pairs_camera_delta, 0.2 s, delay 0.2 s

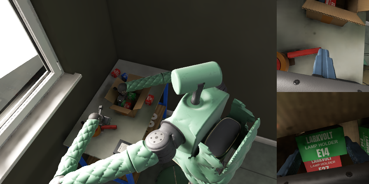R -143 92 1905, -8 59 81, 38 -73 57, 83. L -225 210 1658, 34 11 93, 91 22 -36, 0. Base. Camera 1597, -7 -63 -77

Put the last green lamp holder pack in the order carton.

R: position x=+1 y=+18 z=+20 rotation rx=-0.2 ry=-0.4 rz=+0.3 grip=+15 | L: position x=-1 y=+0 z=+0 | base forward=+0 left=+0 turn_left=+0.0
